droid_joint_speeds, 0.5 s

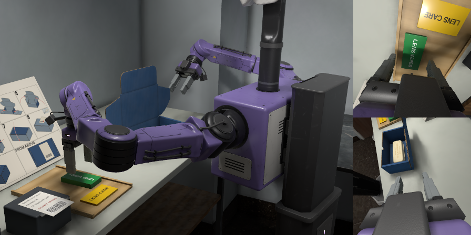R joints 92 56 101 87 -18 -93 -32, 542 -171 1007, -4 76 -64, 100 3 -2, 50. L joints 130 81 58 110 -44 -115 -98, 445 397 909, 1 0 -100, -27 96 0, 78. Torso joints 639. Base. Camera -559 1136 1475, 61 -72 -33, -76 -65 1

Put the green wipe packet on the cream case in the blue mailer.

[0.00, 0.00, 0.00, 0.00, 0.00, 0.00, 0.00, 0.47, -0.13, 0.05, -0.08, 0.04, -0.23, 0.26, -0.11, 0.28, 0.000, 0.000, 0.000, 0.000]
